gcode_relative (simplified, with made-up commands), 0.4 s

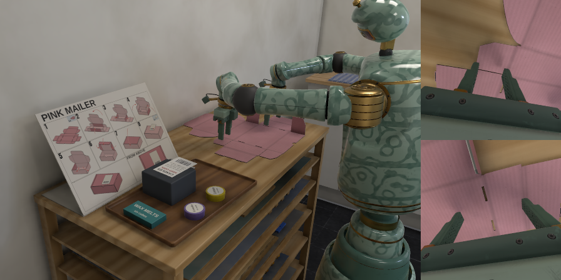R 518 -195 42, 8 -1 -100, -1 -100 0, 110. L 596 76 39, 7 -6 -100, 3 -100 6, 44. Base. Camera -126 1254 606, 51 -76 -39, -83 -56 2

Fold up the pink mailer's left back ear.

T1 G91 G1 X6.8 Y-0.2 Z-28.3
T2 G91 G1 X11.5 Y5.9 Z-20.4 A-0.9 B0.7 C1.4 S44.2
